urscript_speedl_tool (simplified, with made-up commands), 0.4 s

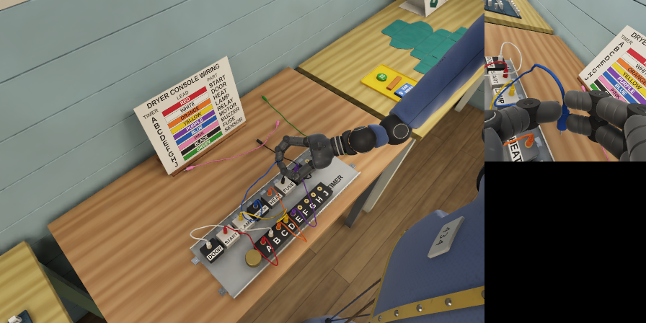R 99 819 614, -91 41 2, -14 -35 92, 2, tips 0 -15 159, 15 8 160, -15 12 161. Base. Camera 1031, -1 80 60, 100 2 0

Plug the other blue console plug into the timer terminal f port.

speedl(in_tool([-0.096, -0.176, -0.114, -0.15, 0.57, 0.71]), a=5)
rq_move(255)
set_thumb([0.000, 0.000, 0.000])
set_index([0.000, 0.000, 0.000])
set_middle([0.000, 0.000, 0.000])
set_base([0.000, 0.000, 0.000])
